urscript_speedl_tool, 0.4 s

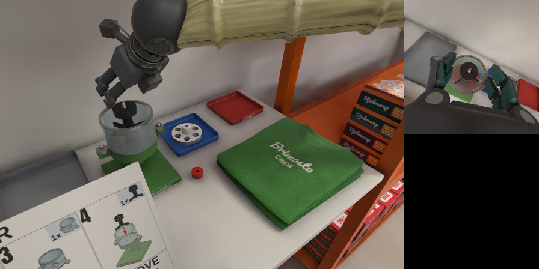R -172 269 495, -50 71 50, 70 0 71, 74. Base. Camera 558, -1 63 78, 100 2 0

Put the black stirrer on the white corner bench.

speedl(in_tool([-0.021, 0.003, 0.069, 0.00, 0.00, 0.00]), a=5)
rq_move(88)
set_base([0.000, 0.000, 0.000])
